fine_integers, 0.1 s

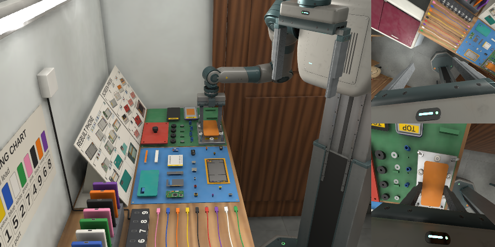R 134 -552 44, 0 0 -100, -80 60 0, 71. L 500 153 562, 0 0 -100, 0 -100 0, 128. Base. Camera 1152 577 843, -54 -70 -46, -79 62 -2
13427,-55200,4441,-14002,28088,-55,7103,49968,15271,56212,-31414,-16,30,12800,0,0,0

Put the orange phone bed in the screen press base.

13372,-55244,3789,-13944,28121,-46,6126,49964,15250,56211,-31416,-20,17,12800,1,-9,3
